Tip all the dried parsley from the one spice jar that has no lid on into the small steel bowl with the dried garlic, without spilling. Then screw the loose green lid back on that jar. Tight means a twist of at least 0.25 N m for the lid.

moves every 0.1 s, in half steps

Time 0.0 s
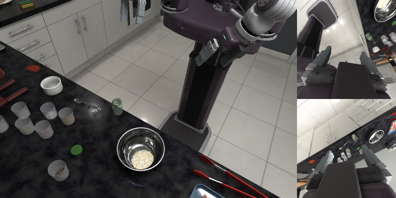C547 R483593442488590457566475429094e530487477 L552594375466590528409475467094e594489399

R501498502500500500476 L501498502500500500486
R501500497503490501500
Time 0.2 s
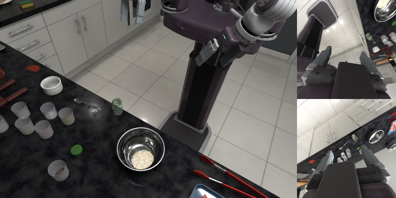C547 R483593442488590457567475430074e530486477 L551594375466590528409475467080e594489399

R500504494508476505500
R497506491514460510500 L502500499
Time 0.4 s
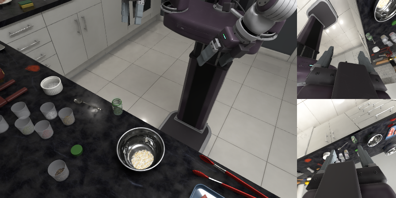C547 R483594442491591460575480437070e529486476 L552594375466590528409475467080e594489399

R495508487518448513500
R494508483519442516500 L496502500496504500500
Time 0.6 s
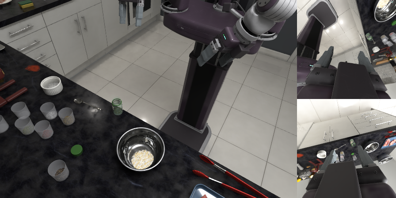C547 R482595440493593464584486448070e526486475 L552594375466590528409475467080e594489399

R491508482518438521500 L490506502489510498500
R491508482520436525500 L484510504482514496500
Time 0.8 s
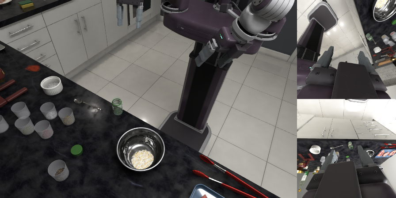C547 R481596438493595471597499474070e523486474 L550595375468592524407475473080e593489399

R490508480519436527500 L482512503473516497500
R488508479516436530500 L479512501465518498500
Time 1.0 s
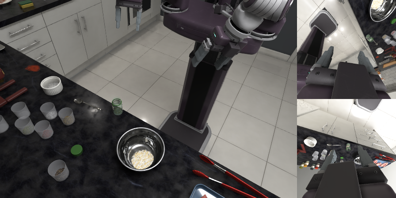C547 R480598435490596476599510499070e522487472 L547597375471594516405474482080e592489401

R487508477513438534500 L478512499460520500500
R486508473509440535500 L476510498456520503500
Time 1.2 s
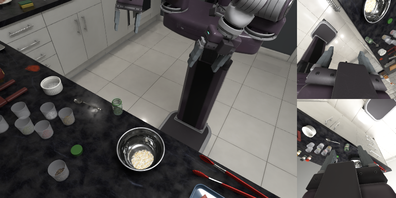C547 R478599433483596477595523523070e521487470 L545599375472596504404472493080e591488404

R484508470508440538500 L476510498457520505500
R488506473504450535500e499504492 L480508499464516507500e498504524
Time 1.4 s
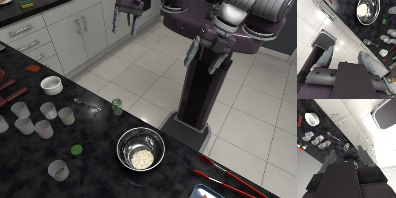C547 R476600429475593475583534543070e520488468 L542600375470595491405470505080e590488407

R492504479501466525500 L485504499475512507500
R494504483501476519500 L489502500481508505500
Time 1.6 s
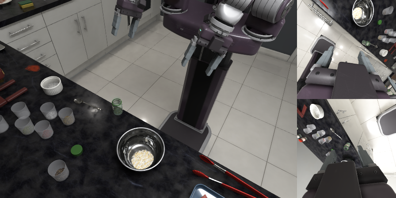C547 R475601427470591472575541552070e520489468 L540601375467593484406469511080e590489409

R496502482500478517500 L492502501482506504500
R496502482497478516500 L492502501482508504500
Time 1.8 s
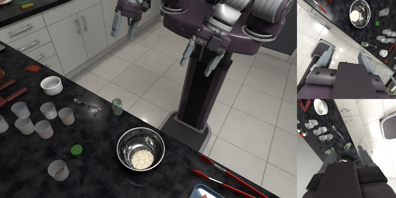C547 R474601425467590470569544557070e521492468 L539601374466592480406468514080e590490410

R492504473495474521500e492512490 L487504500479510506500e507510508
R483510453491466533500 L479506501471514509500
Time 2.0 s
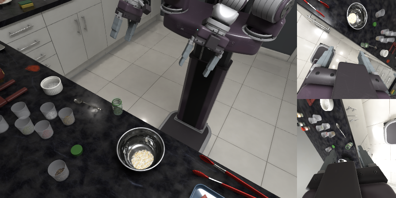C547 R473602422462585464556552564070e521493468 L538602375463589472408469522080e590492412

R475520426491456540500e438518431 L464510501466520513500
R464532409499450539500e424532409 L454516502464524513500
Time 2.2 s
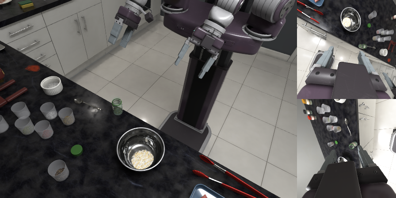C547 R470605414456578456536560571070e515495461 L534604375457583464411468534080e589495413

R461540395506448534500 L443522508467528510500
R460544391513450529500 L433530516474534503500
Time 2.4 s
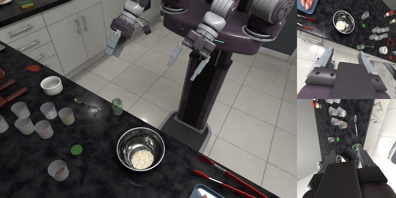C547 R465610401456575450514561578070e507500451 L527607376450577460417471547080e584498413

R460544393519452527500 L429534520482534496500
R463544394521452527500 L427536523485534493500
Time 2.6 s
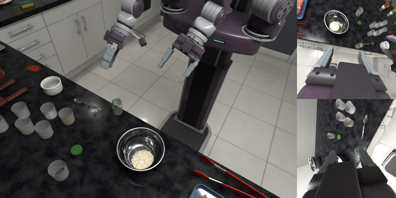C547 R461615389458575448494554584070e503506442 L519611378447576461423476559080e577502412

R463542394521454527500 L430538524485532493500
R464544396521454527500 L431538521487532494500
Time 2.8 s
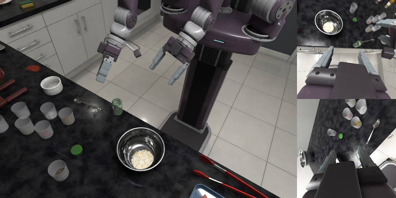C547 R456620378460575447474546585070e499513435 L511615380445575463430482569080e570506411

R464546396520454525500 L433540521489532493500
R462552399523456521500 L433544521488530496500
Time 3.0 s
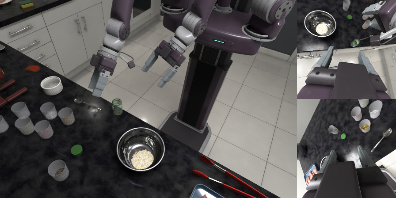C547 R453624369462575446460539583070e496520428 L505619381443575466436486575080e564511411

R461558401527456520500 L432546519487528499500
R463562407525456523500 L433546516485528506500
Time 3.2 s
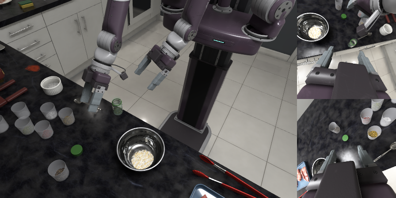C547 R448632355465579449441524577070e493529422 L495625383440573469446491584080e558517410

R466566414520458525500 L437544513482528515500
R470572424513462525500e488562473 L440544511479524525500e478592498
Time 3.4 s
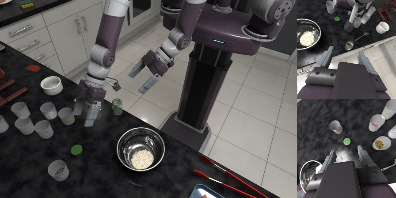C547 R444639346466579449428513568070e490540417 L488630384432567470455494589080e553524410

R475572439507466525500 L446540509478520534500
R483562459504474522500 L457534505479518540500
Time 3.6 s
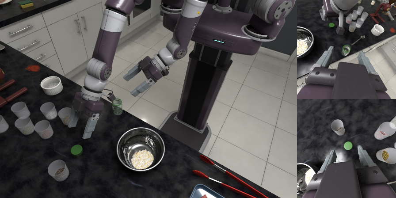C547 R441647340466578447419505559070e488550412 L482635385422555470462497592080e552534410

R489542476500484517500 L465534504480514539500
R495520493 L473530502483510536500
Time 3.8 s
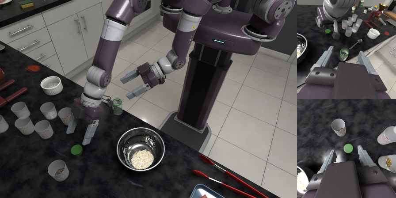C547 R440651338465576445416500555070e487557411 L478638385414542471467498594080e549545409

R500506500499498503500 L480526499488508530500
L489524498489506523500
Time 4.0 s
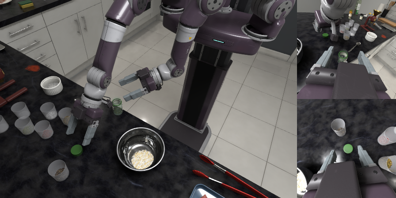C547 R440651338464576445416500555070e487558411 L476640385410533471469499595080e547554408

L493520498493504515500
L499510496496502508500
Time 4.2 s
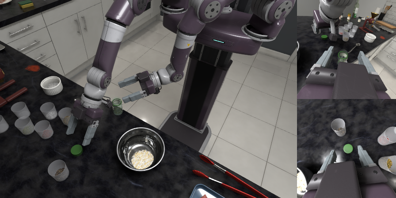C547 R440652338465576445416500554070e487558411 L475643385408527472471500596080e547560408

hold
hold
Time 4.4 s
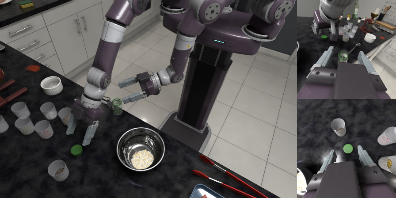C547 R440652338465576445416500554070e487558411 L475643385408526472471500596080e547561407

hold
L503500501
R503496501
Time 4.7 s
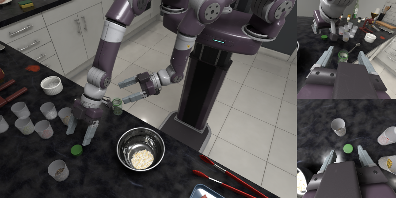C547 R440652338465576445416500554070e487558411 L475643385408526472471500596080e547561407

R505494502
hold
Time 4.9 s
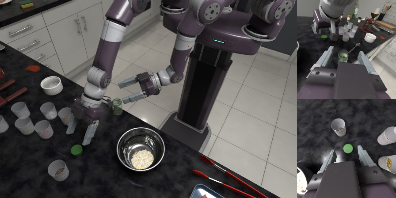C547 R440651338465576445416500555070e487558411 L475643385408526472471500596080e547561407

hold
hold
R499508496 L497510497
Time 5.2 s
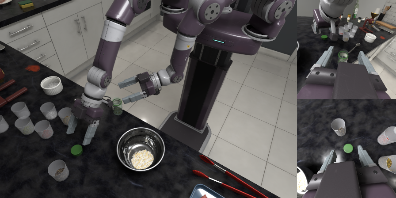C547 R440651338465576445416500554070e487558411 L475643385408526472471500596080e547561407

R495520491 L489524493
R491532486 L483538489
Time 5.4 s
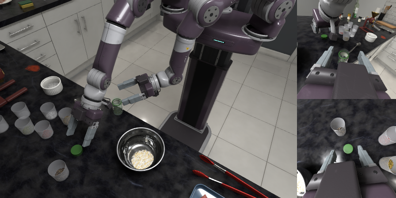C547 R440654337465576445416500554070e487561411 L474646384408526472471500596080e546564407

R487536483 L481546488
R488538485 L481552488
